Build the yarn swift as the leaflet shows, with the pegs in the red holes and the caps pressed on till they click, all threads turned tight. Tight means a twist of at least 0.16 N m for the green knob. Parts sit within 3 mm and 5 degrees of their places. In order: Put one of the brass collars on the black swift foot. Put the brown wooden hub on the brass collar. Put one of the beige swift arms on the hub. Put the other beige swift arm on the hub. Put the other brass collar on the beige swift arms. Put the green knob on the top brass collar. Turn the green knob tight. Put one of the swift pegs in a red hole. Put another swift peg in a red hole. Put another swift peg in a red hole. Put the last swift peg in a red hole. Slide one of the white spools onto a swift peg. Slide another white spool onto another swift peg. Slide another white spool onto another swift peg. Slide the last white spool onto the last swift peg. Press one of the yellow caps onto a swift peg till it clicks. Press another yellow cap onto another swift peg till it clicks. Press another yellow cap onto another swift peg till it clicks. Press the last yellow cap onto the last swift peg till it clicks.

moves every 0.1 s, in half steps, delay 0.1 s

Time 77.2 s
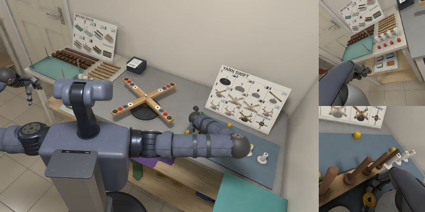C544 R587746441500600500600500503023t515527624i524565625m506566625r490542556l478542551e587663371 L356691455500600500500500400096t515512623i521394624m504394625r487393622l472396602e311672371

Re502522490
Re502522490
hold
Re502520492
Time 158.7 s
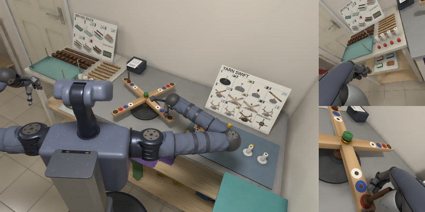C544 R526721468495600502509498600040t515517624i524573625m507572625r490541560l478540555e588677389 L356691455500600500500500400096t515512623i521394624m504394625r487393622l472396602e311673371

R530478495500502500500t500503501
R552478490500504500500t500505500m500501500r500500502l500500502
R573482487500512498500r500500501
R585486483498524498500r500500501e502498442
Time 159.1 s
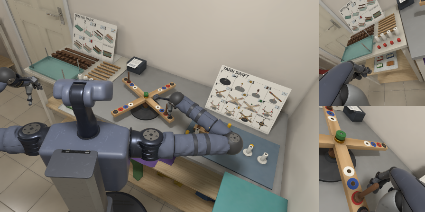C544 R532717467495600502511499599040t515518624i524574626m507574625r490540565l479539558e588676382 L356691455500600500500500400096t515512623i521394624m504394625r487393622l472396602e311673371

R593494482498530498500e500502444
R597496484498530496500e498502444
R601498482498528496500e494500448
R601502480498528498500
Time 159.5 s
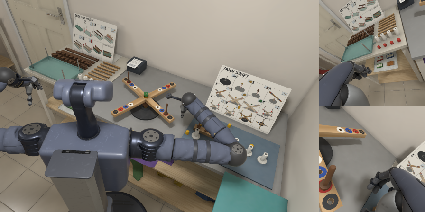C544 R552715463497600502530499595038t515520624i524574625m507574625r490540566l479538559e588676369 L356691455500600500500500400096t515512623i521394624m504394625r487393622l472396602e311673371

R599504482498530498500
R597504484496530496500
R589506485496526496500
R577508487498518496500
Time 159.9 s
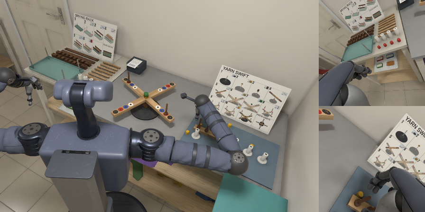C544 R571716460498600501548500588038t515520624i524574625m507574625r490540566l479538559e586675360 L356691455500600500500500400096t515512623i521394624m504394625r487393622l472396602e311673371

R556510488500510498500
R536512491
R518510497
hold
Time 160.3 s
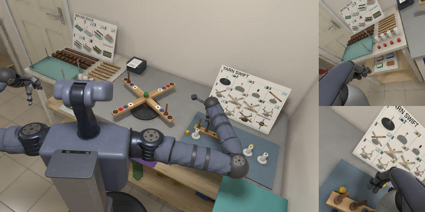C544 R587718457500600500558500582038t515520624i524574625m507574625r490540566l479538559e585674357 L356691455500600500500500400096t515512623i521394624m504394625r487393622l472396602e311673371

hold
hold
R498508500
R498518498e500506498
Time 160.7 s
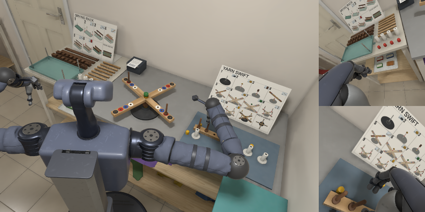C544 R588719457500600500558500582038t515520624i524574625m507574625r490540566l479538559e585674356 L356691455500600500500500400096t515512623i521394624m504394625r487393622l472396602e311673371

R498534498e500506498
R498546500
R500556500
R500562500t500503500i500495500m500496500
